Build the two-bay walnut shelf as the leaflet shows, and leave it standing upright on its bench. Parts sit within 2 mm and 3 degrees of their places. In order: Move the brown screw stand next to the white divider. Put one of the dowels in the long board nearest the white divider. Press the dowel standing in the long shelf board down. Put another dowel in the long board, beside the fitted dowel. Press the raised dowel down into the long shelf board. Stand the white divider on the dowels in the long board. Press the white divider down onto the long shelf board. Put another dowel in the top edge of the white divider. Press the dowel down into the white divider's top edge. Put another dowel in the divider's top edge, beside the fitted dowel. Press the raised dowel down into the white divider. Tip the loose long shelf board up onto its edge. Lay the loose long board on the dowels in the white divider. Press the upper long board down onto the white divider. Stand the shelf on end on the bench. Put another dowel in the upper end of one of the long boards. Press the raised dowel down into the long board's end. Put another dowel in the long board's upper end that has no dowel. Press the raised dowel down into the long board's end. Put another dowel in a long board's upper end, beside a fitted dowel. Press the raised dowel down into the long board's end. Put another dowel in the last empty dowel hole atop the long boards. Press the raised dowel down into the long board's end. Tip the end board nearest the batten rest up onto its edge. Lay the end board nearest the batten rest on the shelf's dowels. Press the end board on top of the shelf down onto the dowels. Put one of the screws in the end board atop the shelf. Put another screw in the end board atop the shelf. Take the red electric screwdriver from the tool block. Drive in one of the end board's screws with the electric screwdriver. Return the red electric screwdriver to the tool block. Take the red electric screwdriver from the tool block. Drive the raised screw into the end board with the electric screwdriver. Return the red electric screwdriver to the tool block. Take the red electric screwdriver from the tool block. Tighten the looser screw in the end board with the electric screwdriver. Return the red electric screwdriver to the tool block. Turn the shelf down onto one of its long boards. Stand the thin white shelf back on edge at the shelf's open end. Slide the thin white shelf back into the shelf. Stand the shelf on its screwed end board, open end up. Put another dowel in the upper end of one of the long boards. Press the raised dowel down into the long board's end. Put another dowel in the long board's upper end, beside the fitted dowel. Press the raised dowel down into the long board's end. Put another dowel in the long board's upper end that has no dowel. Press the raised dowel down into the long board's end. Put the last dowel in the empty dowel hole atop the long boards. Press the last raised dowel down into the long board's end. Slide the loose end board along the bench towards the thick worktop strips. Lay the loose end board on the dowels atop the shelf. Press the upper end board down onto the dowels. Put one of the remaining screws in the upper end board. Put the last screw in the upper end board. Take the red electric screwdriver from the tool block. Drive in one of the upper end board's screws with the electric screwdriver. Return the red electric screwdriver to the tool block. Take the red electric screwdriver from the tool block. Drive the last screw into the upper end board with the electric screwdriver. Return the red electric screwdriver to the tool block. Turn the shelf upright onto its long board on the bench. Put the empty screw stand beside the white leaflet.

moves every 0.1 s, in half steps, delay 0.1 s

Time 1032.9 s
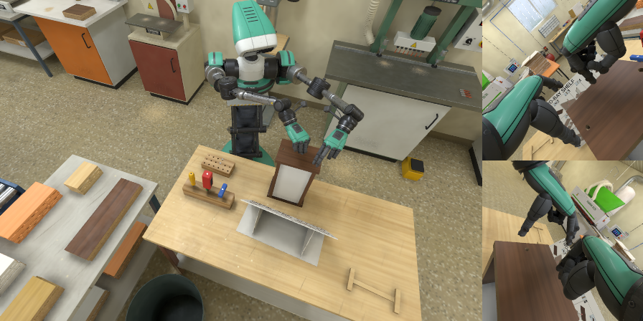C552 R575704418516595474549469418000t521544581i517548624m506544574r490540566l478539560e493687505 L596704411481595476560531574096t515512623i524395624m506394626r490460566l478461560e609692516

B511486485
B519476475
B524468466
B528463460
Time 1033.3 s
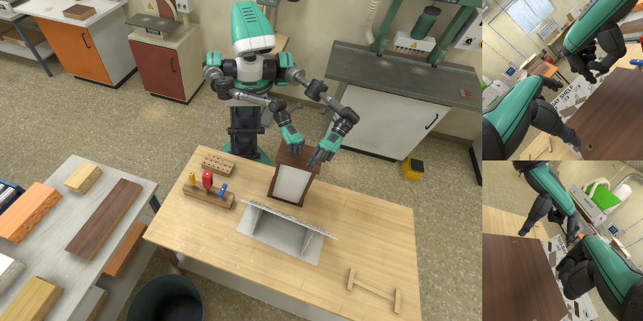C552 R561703410514595472545469416000t521544581i517548624m506544574r490540566l478539560e479687499 L582703402479595477563532571096t515512623i524395624m506394626r490460566l478461560e596692503

B529461459
B528463461
B525467465
B519475473
